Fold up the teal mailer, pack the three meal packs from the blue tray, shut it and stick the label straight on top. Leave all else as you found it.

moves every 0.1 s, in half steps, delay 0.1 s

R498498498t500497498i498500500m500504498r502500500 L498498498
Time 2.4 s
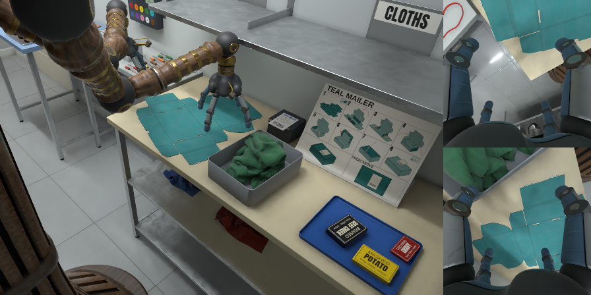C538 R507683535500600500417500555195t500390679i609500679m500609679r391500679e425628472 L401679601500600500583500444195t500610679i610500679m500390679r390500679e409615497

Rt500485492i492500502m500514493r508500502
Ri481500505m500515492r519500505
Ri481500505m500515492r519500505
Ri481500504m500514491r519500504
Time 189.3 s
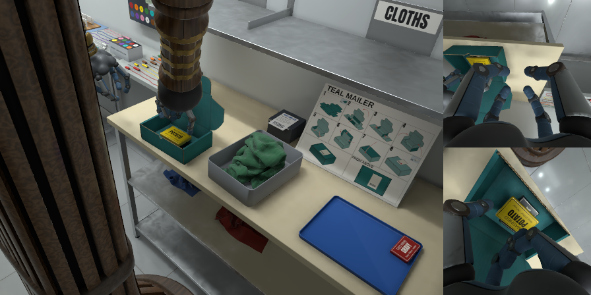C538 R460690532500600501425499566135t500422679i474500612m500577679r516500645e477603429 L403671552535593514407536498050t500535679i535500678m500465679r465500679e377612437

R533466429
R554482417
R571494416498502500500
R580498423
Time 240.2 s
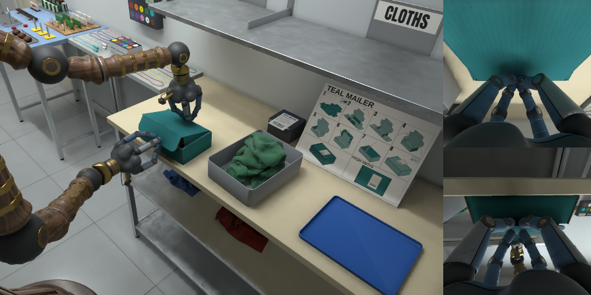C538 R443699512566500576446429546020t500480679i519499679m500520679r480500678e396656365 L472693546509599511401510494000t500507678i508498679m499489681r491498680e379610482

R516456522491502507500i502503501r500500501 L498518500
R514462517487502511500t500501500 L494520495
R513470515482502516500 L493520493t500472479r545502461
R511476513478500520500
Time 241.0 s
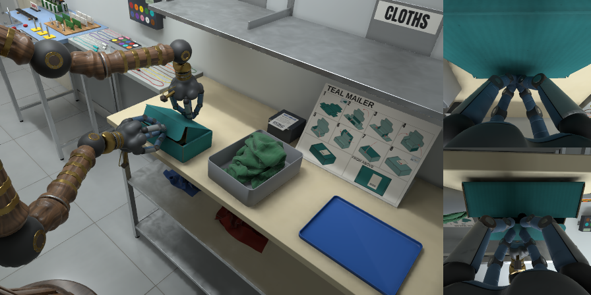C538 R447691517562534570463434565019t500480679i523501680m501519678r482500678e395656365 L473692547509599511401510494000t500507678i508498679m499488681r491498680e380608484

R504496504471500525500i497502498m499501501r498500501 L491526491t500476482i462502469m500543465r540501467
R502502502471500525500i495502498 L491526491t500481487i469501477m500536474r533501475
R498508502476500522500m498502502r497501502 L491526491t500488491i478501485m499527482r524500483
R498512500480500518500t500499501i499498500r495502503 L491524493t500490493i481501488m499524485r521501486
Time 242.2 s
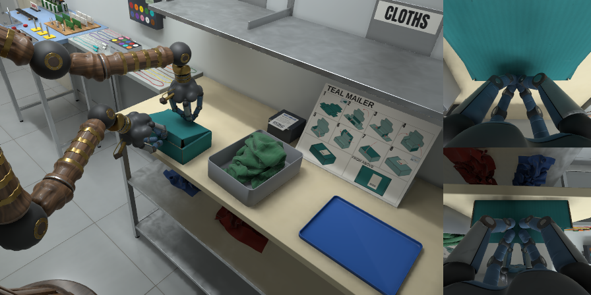C538 R446698515549567556478448582019t500480679i519500679m500519679r480500679e392656374 L473694546509599510401510494000t500507677i507497679m499488681r491499680e379609484

hold
R498496498
R493496493 L492524495
R487498487m499504502 L492526495
R484498482m500502501r499500501 L492522495
R480496478m501498499r502498499 L490524495500500500500t500470478m501547460
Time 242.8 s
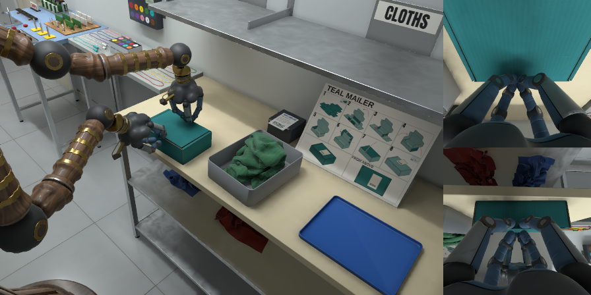C538 R444698513549567556478447582024t500480679i519500679m499524681r477502680e393656370 L473695546509599510401510494000t500509678i508499679m499490681r491500680e379609484

R478490478m501496498r503498498 L490526495
R476486476502500496500 L490528495
R476484476507500493500r502499499 L490530495
R478482476513500491500
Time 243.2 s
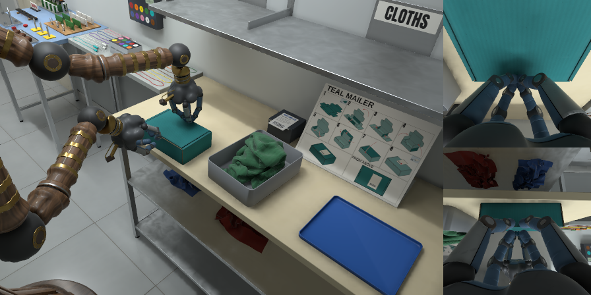C538 R438695507551564557477446581020t500480679i519500679m499520679r479500679e395656363 L473695546510599510401511494000t500509678i508499679m499490681r491500680e379610483

R480478480515500487500
R485482485513500487500
R489486491509500491500
R492494495507500495500
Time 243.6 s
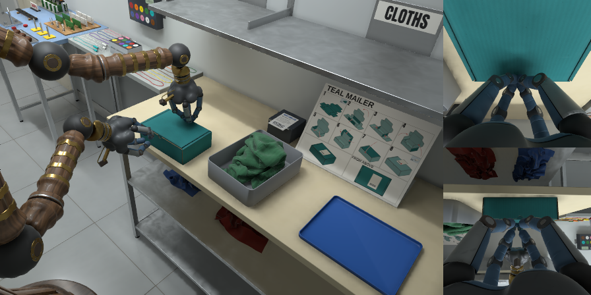C538 R435691503555555563473441576020t500480679i519500679m500520679r480500678e397655355 L473695546510599511401511494000t500509678i508499679m499490681r491500680e379610484

R496500498502500498500
R500500500
hold
hold
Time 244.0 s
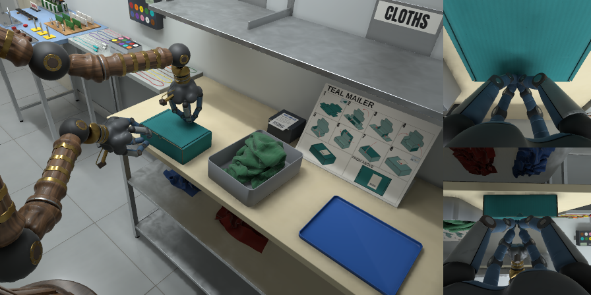C538 R435690503556553564472440575020t500480679i519500679m500520679r480500678e397654354 L473695546510599510401511494000t500509678i508499679m499490681r491500680e379610484

hold
hold
R502502502
hold
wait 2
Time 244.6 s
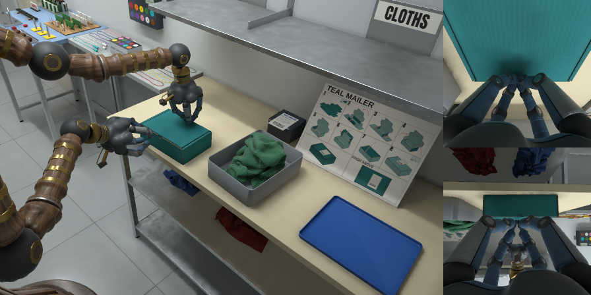C538 R435690503556553564472440575020t500480679i519500679m500520679r480500678e397654355 L473695546510599510401511494000t500509678i508499679m499490681r491500680e379610484

R499496488496498504500 L490514495t500472480i460501466m501544463r543500464
R500492476489494507500 L490498495t500487489i478501481m501526479r524500480
R500488458481492510500 L488476495500498500500t500510500i506501497m501498494r496500495
R497484445477490514500 L482456494502496498500t500521503i520501501m501484498r482501499
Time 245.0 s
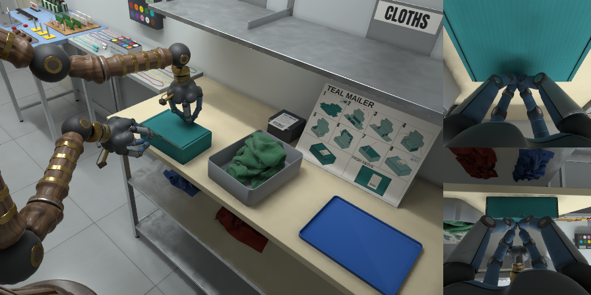C538 R436690498551561561472445579020t500480679i519500679m500520679r480500678e398654351 L472694546510599510401510494003t500511677i509499677m499488679r490500678e377612482

R498482441476488516500 L467458493505492492500t500517502i519501502m501484500r482500501
R498482443476488516500 L451474489505488488500
R497486447477490514500 L439486490506484484500r494500501
R497486451477490514500 L433488491508482481500
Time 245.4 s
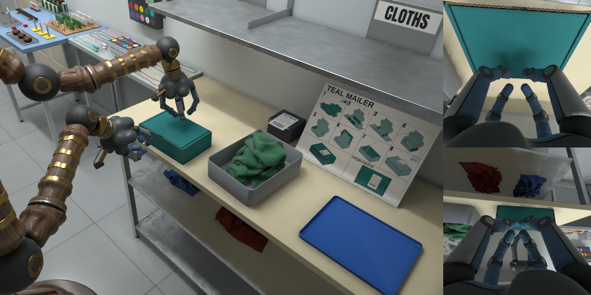C538 R435686485538576553470456585020t500480679i519500679m500520679r480500678e400653346 L464686544517597515403519486035t500528679i527500679m500473679r473500679e367627473

R499488450474490516500 L425488489508480479500
R500486444472488517500 L417486486508478477500e405572446
R500484438472486517500 L409484487511476475500
R500484438472488517500 L407484485511476475500
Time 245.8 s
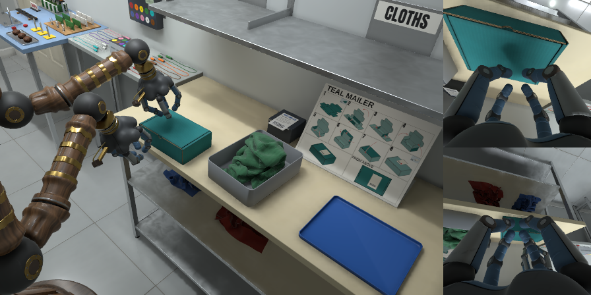C538 R435684473524588540467468589020t500480679i519500679m500520679r480500678e400652347 L447683542531592526411537473036t500528679i528500679m500472679r472500679e345643461

R500486444472490517500 L409484485509474473500
R500490458479492514500 L419486488505474472500
R499494474485494509500 L429488491499476474500
R499496488 L446492493488478475500
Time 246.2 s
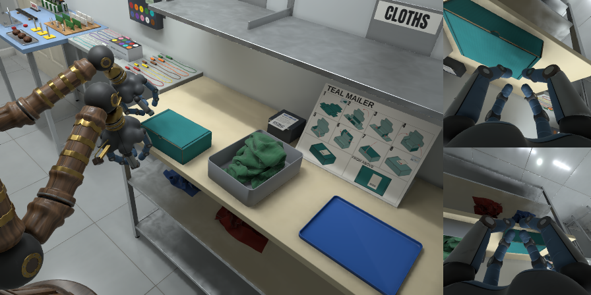C538 R435681463512595528463478590020t500480679i519500679m500520679r480500678e399653351 L430679539542583536427555459036t500528679i528500679m500472679r472500679e320653456

L462494496482478474500
R498500498498500500500 L476496498478480476500
L480498498476482478500
L482496498476484476500
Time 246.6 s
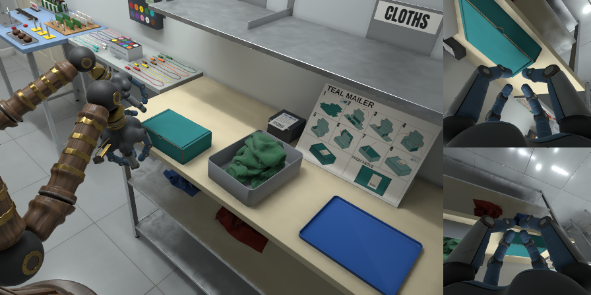C538 R435681462512596526463480591020t500480679i519500679m500520679r480500678e399654352 L424678538553579530448558438036t500528679i528500679m500472679r472500679e310655455

L482498498476484476500
L482498498474484475500
L482496498476484478500
L482496498476484478500
